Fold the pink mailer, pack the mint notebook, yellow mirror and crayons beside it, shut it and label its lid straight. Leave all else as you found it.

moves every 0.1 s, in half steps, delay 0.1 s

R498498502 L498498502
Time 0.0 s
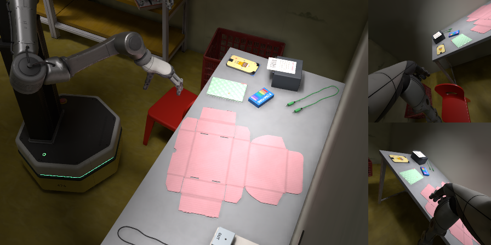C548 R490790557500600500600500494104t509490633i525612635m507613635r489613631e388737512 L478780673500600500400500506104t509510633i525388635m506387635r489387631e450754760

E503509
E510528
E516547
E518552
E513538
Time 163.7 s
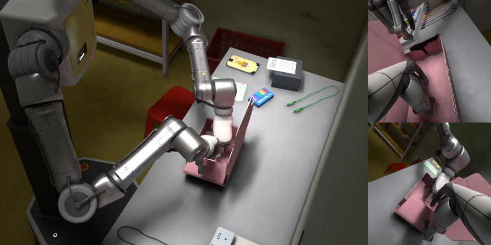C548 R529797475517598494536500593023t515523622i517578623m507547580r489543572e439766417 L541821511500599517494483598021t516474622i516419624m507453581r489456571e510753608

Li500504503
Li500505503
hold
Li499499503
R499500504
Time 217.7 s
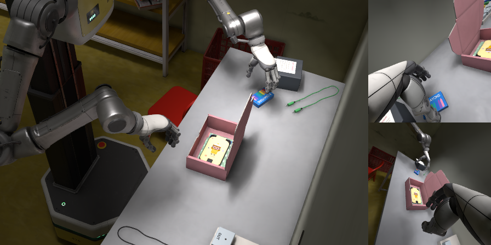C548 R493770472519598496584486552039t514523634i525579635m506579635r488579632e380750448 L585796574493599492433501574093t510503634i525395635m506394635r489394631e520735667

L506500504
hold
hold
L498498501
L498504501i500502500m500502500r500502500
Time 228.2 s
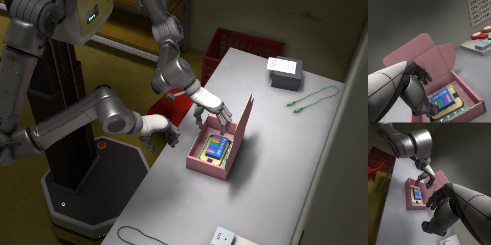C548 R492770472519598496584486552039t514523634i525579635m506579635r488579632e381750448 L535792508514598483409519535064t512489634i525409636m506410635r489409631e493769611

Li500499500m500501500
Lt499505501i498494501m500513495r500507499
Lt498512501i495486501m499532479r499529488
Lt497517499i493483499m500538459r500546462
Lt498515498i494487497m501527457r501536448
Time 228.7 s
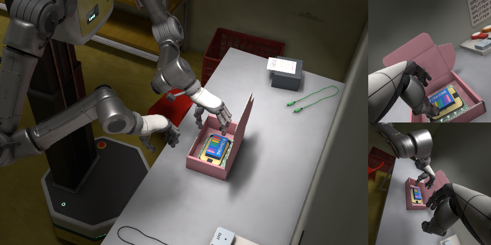C548 R492770472519598496584486552039t514523634i525579635m506579635r488579632e381750448 L535792508514598483408519535066t510498635i521397637m505435621r488431623e493769611

Lr502516460
Lr501501480
Lm500500494r500499492
hold
Rt500499501i500502501m500499500
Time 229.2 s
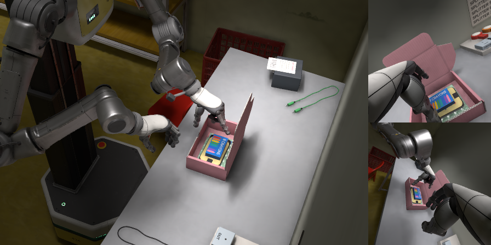C548 R492770472519598496584486552039t514523634i525579635m506579635r488579632e381750448 L535792508514598483408519536071t509510633i517392635m506453582r489456572e493769611

Rt498492502i498510502m500489494r500494498 Lm500500499
Rt496481502i495521502m499477478r500479485
Rt496474499i493524499m500471458r500467464
Rt497476497i494522496m501482455r501473450
Rr501489460
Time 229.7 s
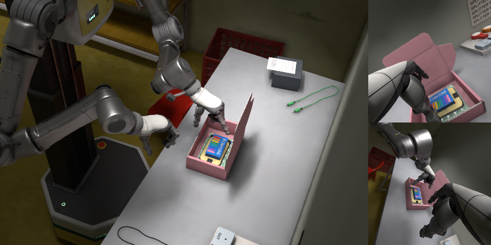C548 R492770472519598496584486552060t510500635i519603637m506549601r488548604e381750448 L535792508514598483408519536072t509510633i517392635m506453581r489456571e493769611

Rm501498491r501500482
Ri499501500m500500497r500500493
Rm500500498r500500496
hold
R508496504501492497500t501507501i500492501r500500499 L502492510499512496500t501495501i500501500
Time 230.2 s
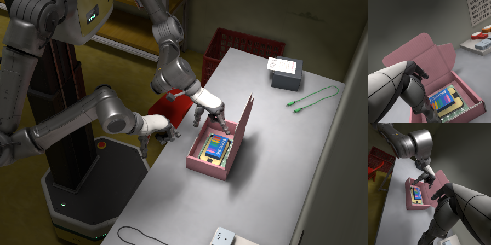C548 R492770472519598496584486552073t509490633i516612634m507547581r489544572e381750448 L535792508514598483408519536072t509510633i517392635m506453581r489456571e493769611

R521494505502478495500t502510501i500489501 L509482520497534491500t501491501i499505500
R534494505504466492500t502512501i500489501 L517476530495550487500t502489500i500507499
R539492507505462492500t502510500i500491500 L521474535493558486500t502490500i500504499e566462599
R538492505507462491500t502510500i500491500 L519472536493558486500t502490500i500503498e570450600
R536492506507464489500t502510500i500490500 L519470536493558486500t502490500i500505499e571438595
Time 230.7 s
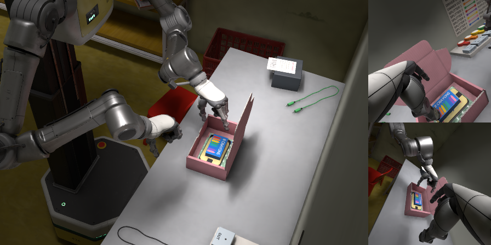C548 R500769473525597504568480571051t511505634i516597636m507547580r489543571e390744441 L538787513516595475430529565053t511497634i517401636m506453581r489456571e506762632

R536494504507464489500t502511500i500490500 L517472534493560488500t502490500i500508500
R536494504505462492500t502510500i500489500 L519472534493560488500t502490500i500510500
R537492503505462492500t502510500i500490500e572498493 L519472534493558488500t502490500i500510500
R538492505505462492500t500506499i500492499m500500499r500500499 L521472533491558486500t502492500i500510500
R538492505505464492500t500496500i500499500m500501500r501500500 L521472533491560488500t499500500i500503500
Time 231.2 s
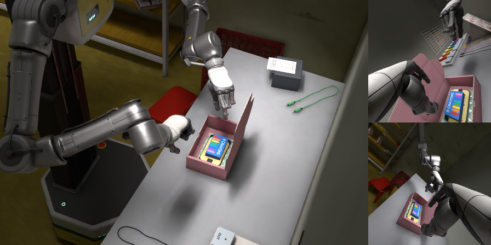C548 R510767474529594519538470588027t514521634i517580636m507547580r489543571e405742438 L543780521513592463476539589031t513481634i516415635m506453581r489456571e524739651

R538492505505464492500t500497500i500499500m500500501r501500500 L521472533493560488500t500489498i501514498m500500497r500500498
R538494505505464492500t500501500m500500501r500500501 L522470532493558488500t500502500i500502500m500500499r501500500
R538494505505464492500t501504500r499500500 L522470532493558488500t500500501i499501500m500500501r500500501
R537492503505462492500t501509499i501490498m500500499r499500499 L528468535495558487500t500495499i500506499m500500501r500500501e555330435
R537494503505462492500t501520496i502479495m500500496r500500497 L528468535495556487500t501481496i502519496m500500497r500500497e537366425
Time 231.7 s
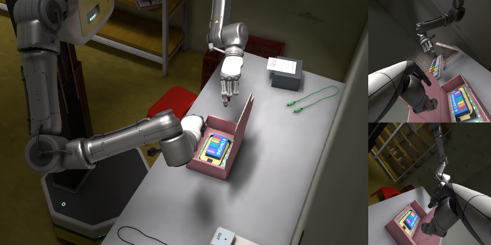C548 R521766476528590534504464593025t514521634i517578635m507547581r489543571e426741439 L548773528502588452529545584025t514478634i516421635m507453580r489456571e542697648

R540494505504466492500t500500501i499502500m500501500r501500500 L521472535497558486500t500498500i500501500m500499500r500500499e523402423
R542494504504468492500m500500501r500500501 L521470533497560486500t499508502i499491502m500500502r500500501e517434424
R547494500502474493500t498490502m500500502 L525474527498556488500t498511502e511462424
R553498493501482496500 L536478517498550490500m500500501
R558500490499490498500 L551486499499536492500
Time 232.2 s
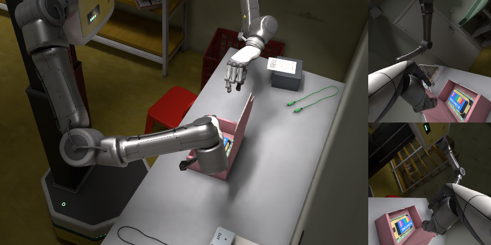C548 R533765476523586545475460588023t514523634i516578635m507547580r489543571e448735445 L554766535489586450571542557022t514476634i517422636m507453581r489456571e546681631

R559502487 L566496478501520496500
R548500487 L564500472
R527500492 L538500482
R510498498 L514498493
hold
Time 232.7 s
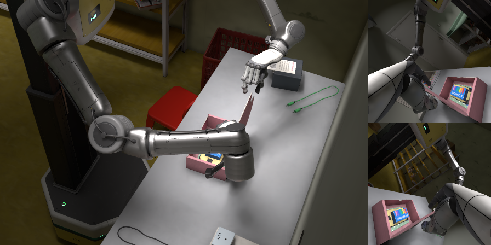C548 R545766473521586546472460587024t514523634i516578635m507547580r489544571e461730449 L568766531484586452579540547024t514477634i517422636m507453580r489456571e545688618

hold
hold
hold
hold
Le499518496
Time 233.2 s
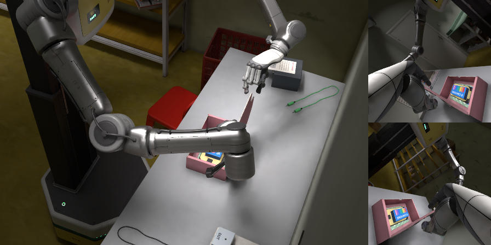C548 R545766473522586546473461588024t514523634i516578635m507547580r489544571e461730449 L568766531485586452579540547024t514477634i517422636m507453580r489456571e545688617

Le499534504
Le498548511
Le496558512
Le491560512
Le492558503
